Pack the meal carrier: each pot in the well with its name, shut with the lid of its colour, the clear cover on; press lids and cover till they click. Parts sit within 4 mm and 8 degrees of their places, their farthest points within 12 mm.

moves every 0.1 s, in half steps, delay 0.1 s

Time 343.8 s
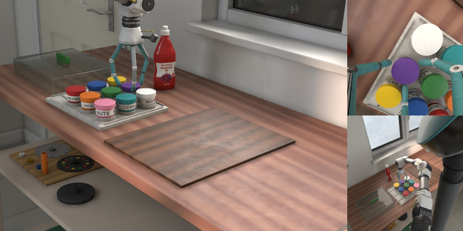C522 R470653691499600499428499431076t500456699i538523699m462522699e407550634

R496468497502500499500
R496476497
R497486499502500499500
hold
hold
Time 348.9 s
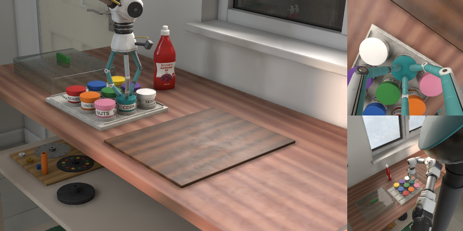C522 R468652661501600501427501431024t500482698i516510698m484510698e400540617

R499482498t500519494i477486492m523486492
R473466475t500521493i478487490m522487490
R441456451500500500500t500489505i512508505m489507505
R411466430t500488505
R400484422
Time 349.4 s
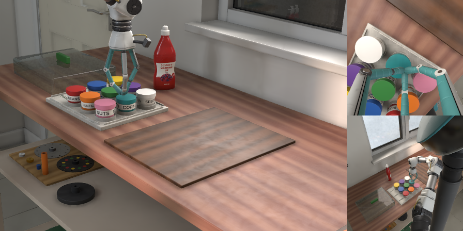C522 R462649654500600500428500431015t500485699i512507699m488506698e394531610

R425504441t500497500
R461518470
R490534494
R501546502
R501544502
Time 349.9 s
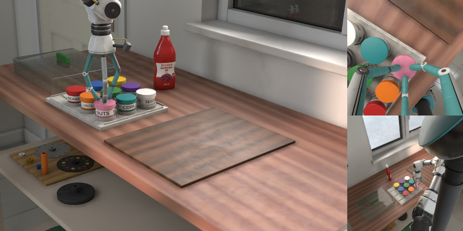C522 R453652647500600500428501431024t500482699i515510699m484510699e390528604

R498540501
R500540500t500499501m499500501
Rt500504499i495497499m505497499
R500514500t500510497i488493496m512493496e506514499
R501482502t500516495i480488493m520488493e496496497
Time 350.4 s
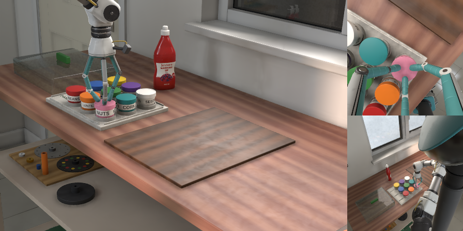C522 R453653647501600501428502431018t500483698i512508697m487507697e391530604

R501468530t500521493i477486490m523486490e503492510
R502460570t500491504i511506505m489507505
R498468603
R499480618
R501492617
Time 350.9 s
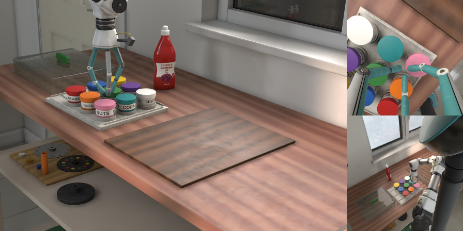C522 R454648664500600500428500431023t500482700i515508700m484509699e393528611

R502502615i501501500
R502512583
R500518542
R498516510
hold
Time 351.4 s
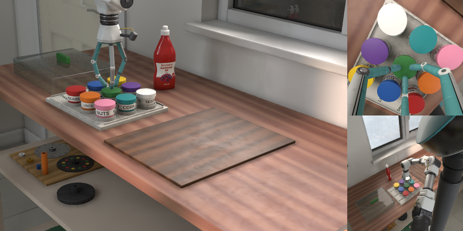C522 R455651676500600500428500431024t500482700i516509699m484509700e399532620

hold
hold
hold
R497516499
R498534501
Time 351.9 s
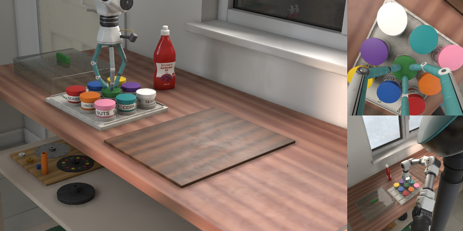C522 R455651676500600500428500431024t500482700i516509699m484509700e399533620

R498540501
R498542501
Rt500501500
R497534499t500505499i495497499m505496499
R497508499t500510497i488493497m512493497
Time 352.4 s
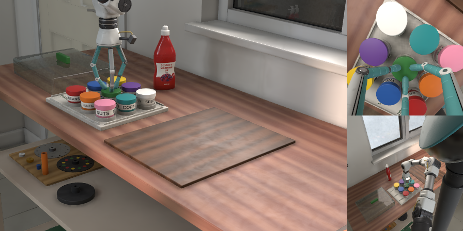C522 R455652677501600501427502431024t500482699i516510698m484510698e400535621

R493480495t500516495i481489493m519488493
R465466473t500517495i482489493m518489493e476470469
R433458448t500490504i511506505m489506505
R406472430t500488504m489507505
R403490427i510507504
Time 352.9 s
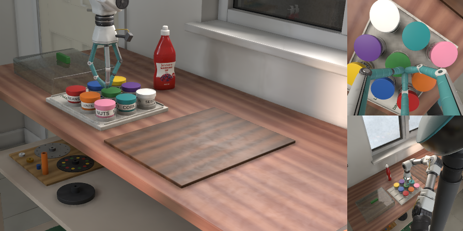C522 R447648669500600500428500431016t500484699i512507699m488507699e393526613

R432506451
R466520476i501501500
R493536495
R500546500
R501542502
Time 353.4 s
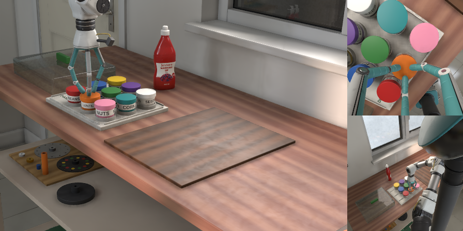C522 R438652663500600500428501431024t500483699i515510699m484510699e390524609

R500540500
Ri501499501
R502534499t500505499i495496499m506496499
R502508499t500511497i487491496m513492496
R495478504t500518494i478486492m522487492
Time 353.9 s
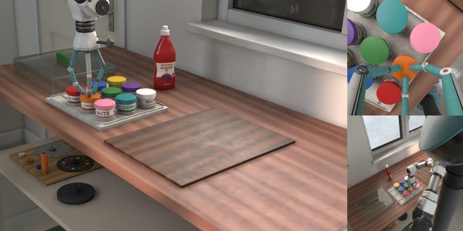C522 R439653663501600501428501431016t500484698i511507697m489507697e391525610

R472466529t500519494i480487491m520488491
R443458561t500489504i511507505m489507505
R418474584
R415490585e514494538
R440508560
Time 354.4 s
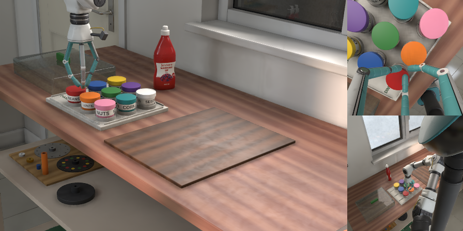C522 R428648675500600500428500431022t500482699i515508699m485509699e390519614

R469520528
R494534505
R500544500
R500542500
R499540498
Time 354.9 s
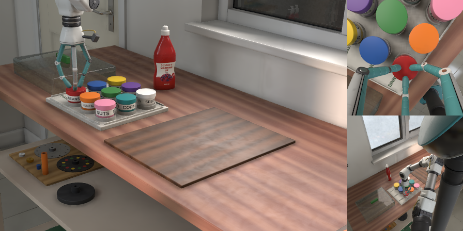C522 R424652678501600500428501431023t500483699i516510698m485510698e392522617

R499540498m499499501
R500534500t500505499i494496499m505496499
R500508500t500511497i486492496m513491496
R506480504t500518494i478487492m522486492
R529466524t500519494i479487491m521487491
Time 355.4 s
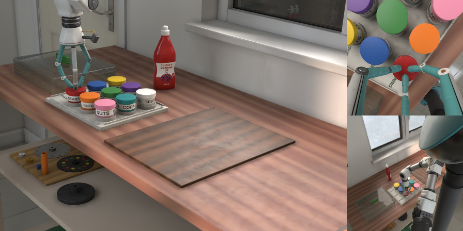C522 R425653679500600500428500431000t500492695i504502695m495502695e393522617

R560458551t500489504i511507505m489507505
R577474572
R581494576i511507504
R556510553m496503501
R526520525
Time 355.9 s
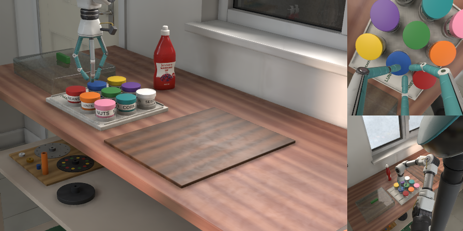C522 R440649692499600500428499431023t500481699i515509699m485508700e399529625

R504532503
R495538498
R496538497
R496542497
Rt500503500i497498500m503498500
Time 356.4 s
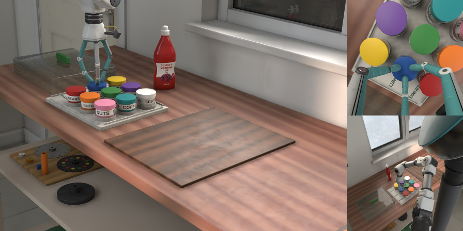C522 R441652692501600501427501431024t500482699i516509698m485509698e400532627

R497534499t500508498i490494498m510494498
R497508499t500515495i482489494m518489494
R502480504t500520494i476486491m524486491
R525464524t500515496i486492494m513492494
R556456553t500488505i511508505m488508505
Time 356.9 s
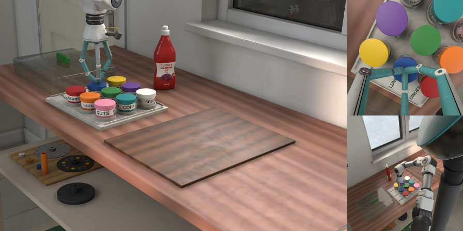C522 R443651693500600500428500431000t500493695i505501695m496502695e400532627

R576474575t500488504
R580494579
R555510554
R524522522
R503532501
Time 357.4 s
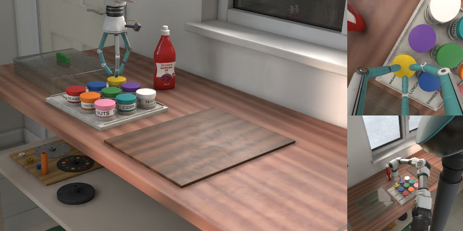C522 R456650707499600500428499431024t500482699i515509700m484509700e406545638

R496538495
R495538498
R495542498
hold
R497540499t500503500i497499500m503498500
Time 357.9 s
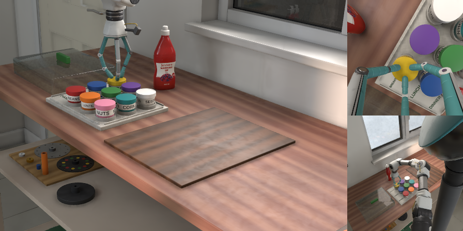C522 R456652707501600501427502431024t500481699i516508698m485509698e407547638

Rt500508498i490495498m509495498
Rt500514496i483491495m516491495
Rt500517494i479488492m521488492
R493530495t500514496i487492494m513492494
R487502491t500503500i498500499m503499499
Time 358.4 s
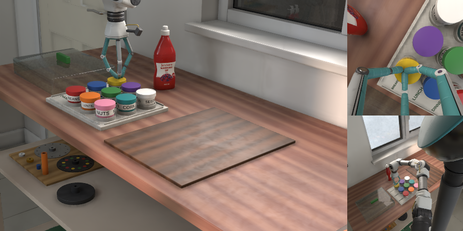C522 R458653708502600502427503431000t500490694i504500694m496500694e407548639

R487472491t500489504i512509504m489509504
R482452500t500481505i521514505m479514505
R474442515t500481503i520512504m480513504e496486497
R448450539500502500500t500490501i511507502m488507502e500496504
R426464562e505512515
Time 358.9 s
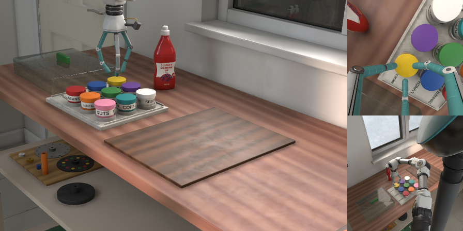C522 R453646710500600500427500431047t500469699i525514699m475515699e406544638

R406478581500504500500
R399488591
R397494594
R397496591501502502500e519598540
R412498576e520646533
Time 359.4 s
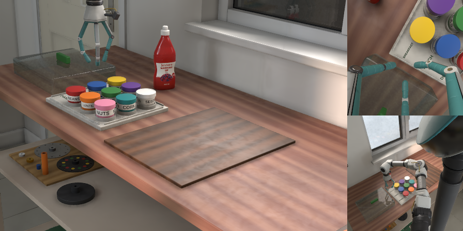C522 R432644729500600500426500432048t500469699i526515699m474515700e408551644

R433498559500504500500e509690533
R446496548e498680541
R448496545500504500500e488644550
R433496559500504500500e481610567
R414496575e478584584
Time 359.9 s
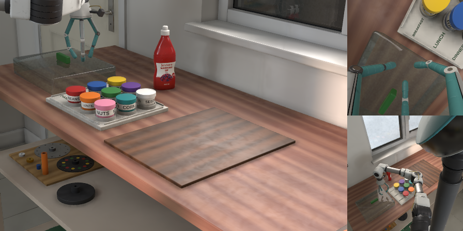C522 R419644741500600500425500434048t500469699i526515699m474515700e408584653

R402496587e476558594
R403496589499502498500e477532591
R417494573502504499500e480518578
R437494554502504499500e485508556
R462496532e491504533
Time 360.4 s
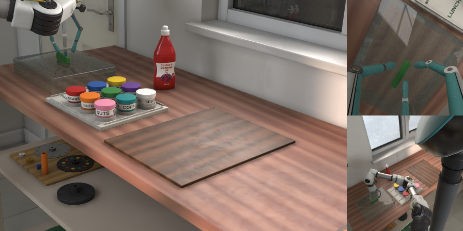C522 R400643758500600500423500436048t500469699i526515699m474515700e402592671

hold
hold
hold
hold
hold
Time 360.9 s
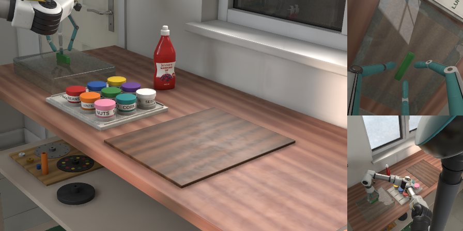C522 R398643760500600500423500436048t500469699i526515699m474515700e402592673

hold
R498498496
hold
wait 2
R496516497
R496532495
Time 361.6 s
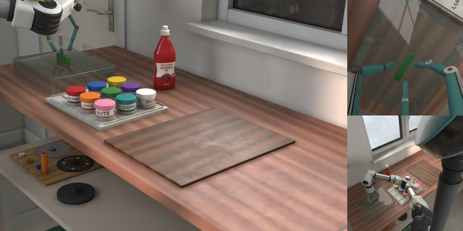C522 R398645760500600500423500436048t500469699i526515699m474515700e402593673

R496542495
R496538497
R496528497
R496518497
hold
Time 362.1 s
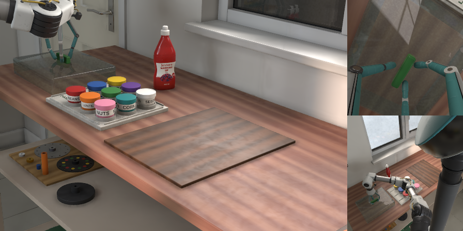C522 R398652759500600500423500436048t500469699i526515699m474515700e402595671

hold
R497498499
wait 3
Rt500502500i498498500m502498500
Rt500508500i493496500m507496500
Rt500511500i490494500m510494500
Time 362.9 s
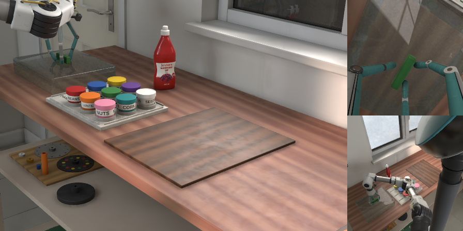C522 R398653759500600500423500436042t500472699i523513699m476513700e402595671

Rt500511500i490494500m510494500
Rt500511500i490494500m511494500
Rt500501500i498499499m502499499
Rt500510496i485492494m514492494
R497496499t500522490i472483486m527484486
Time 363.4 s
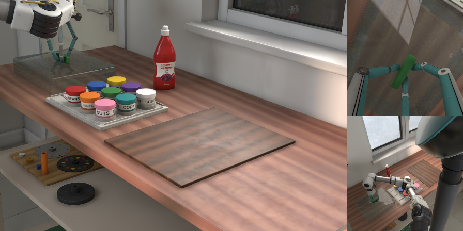C522 R398653759500600500423500436024t500481699i515510699m484510700e402595671

R496482497t500530487i464478481m536478481
R496464497i468478483m533479483
R497438495500500500500m531478483
R500414491e507468505
R506394484t500529488i471477483m529477483e512452501
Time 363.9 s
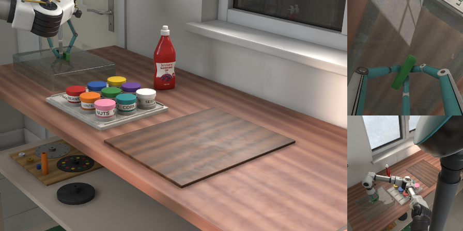C522 R398646759500600500423500436017t500483698i511509698m489509698e402592672

R510394475e515444490
R516414468e516446479
R517444465t500528489i471476484m529476484e514460473
R512470474e509476478
Ri472475484m528476484
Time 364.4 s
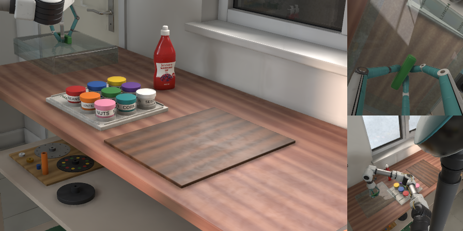C522 R402631754500600500423500436017t500482698i511508698m489508698e406582668

hold
hold
hold
R496490495
R501490488i473475483m527476484
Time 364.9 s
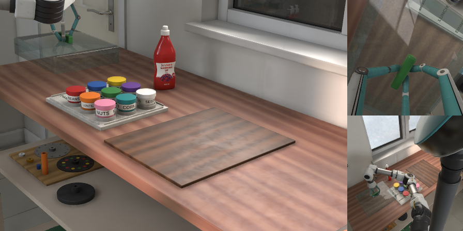C522 R402631753500600500423500436017t500482698i511508698m489508698e406582667

R509490473
R525490450i468480482m532480482
R542490426
R555490407502498499500
R561490395
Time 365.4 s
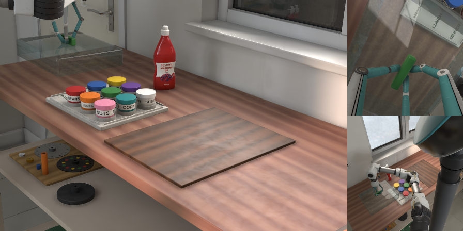C522 R411632741500600500423500436017t500482698i510509698m489508698e409574654

R563490390
R563490390499498498500
R565490391
R565490391
R566490388i470478483m531479483
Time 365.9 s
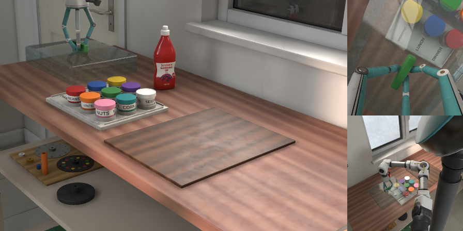C522 R424632720501600500424500435016t500483698i510509698m490508698e406548632

R566490388
R566492388502498499500
R564492389e476476441
R563492390
R561492395499498498500
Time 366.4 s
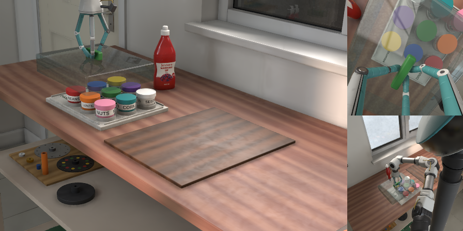C522 R440632696500600501425501434016t500482698i510508698m490508698e400538617

R552492409i469480483
R540492427
R523492451
R512490474
hold
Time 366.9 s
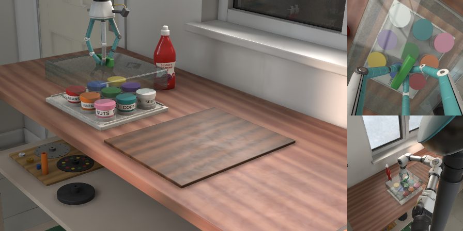C522 R449632682501600500425501433016t500483698i509509698m490508698e396535611

R497490499
hold
hold
hold
hold
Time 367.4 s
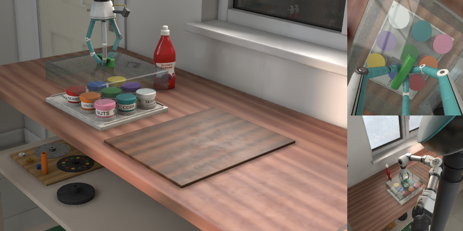C522 R449632682501600500425501433016t500482698i509509698m490508698e396535611

R494490501
hold
R494490501
hold
R496490500
hold
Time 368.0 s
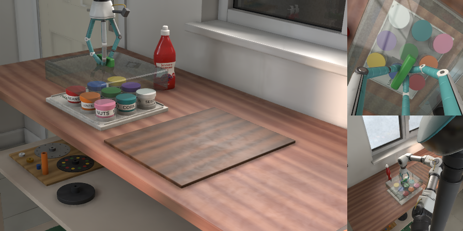C522 R449632682501600500425501433016t500482698i509509698m490508698e396535611

R496494500
R495510498502498499500i470479483
R494530496504498498500
R494544496
R495548498
R496544500
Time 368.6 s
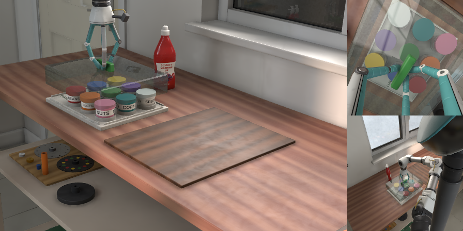C522 R449638682501600501426502433016t500482698i509508698m490508698e397537611

R496538500
R497524499
R496514497
R496506497
R495504498i471478483
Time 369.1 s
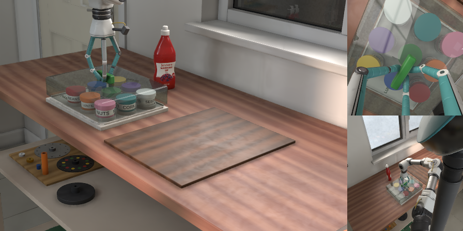C522 R449647682501600502426502433016t500482698i509508698m490508698e398539612

R495506498
R496506500
hold
Ri469480483
hold
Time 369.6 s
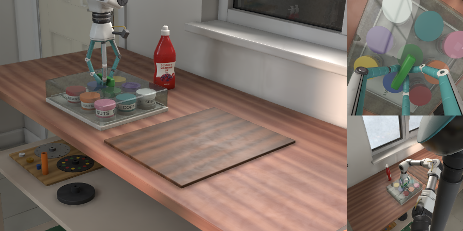C522 R449649682502600502426502433016t500482698i509508698m490508698e399540613

hold
R497504499
R497512499
R496520497
R496526497
R497526499
